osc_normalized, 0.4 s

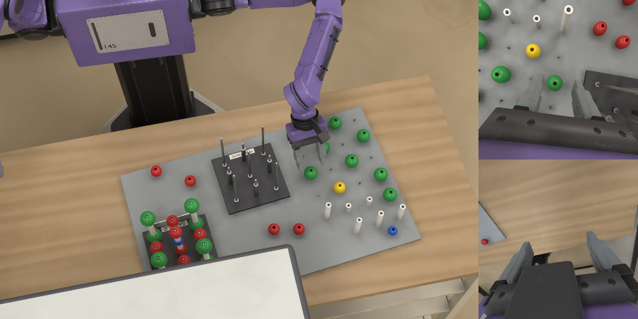R 528 -364 1089, 0 0 -100, 0 -100 0, 94. L 510 426 891, 42 7 -91, 17 -99 0, 49. Base. Camera 1349 202 2542, -47 2 -88, 13 99 -4

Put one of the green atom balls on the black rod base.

[0.000, 0.000, 0.000, 0.000, 0.000, 0.000, -1.00, 0.002, 0.007, -0.257, 0.000, 0.000, 0.000, -0.04, 0.000, 0.000, 0.000]
